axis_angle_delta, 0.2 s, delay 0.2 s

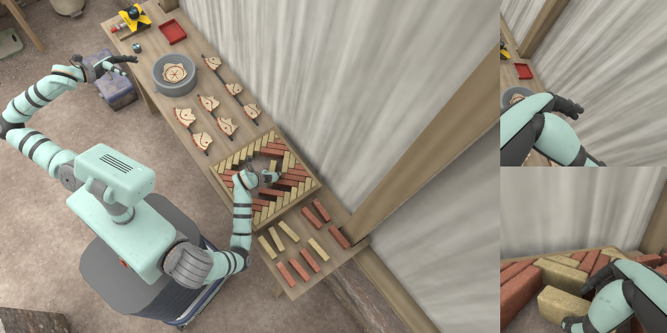R 550 -153 868, 53 30 -79, 48 -88 -1, 23, tips 13 15 104, 13 63 105, 6 37 57. L 377 333 1322, 56 -82 -10, -74 -55 38, 81, tips 13 10 103, 18 -89 104, 3 -89 105. Base. Camera 20 -487 2343, 30 26 -92, 65 -76 0

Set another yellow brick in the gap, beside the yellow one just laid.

right position: -0.1 0.0 0.4; gripper: 2.4; thumb: 0.0 0.0 0.0; index: 0.0 0.1 0.0; middle: -0.1 0.0 0.5
left position: 0.0 0.0 0.0; rotation: 0.88 -0.48 0.02 0.1
base: 0.0 0.0 0.0
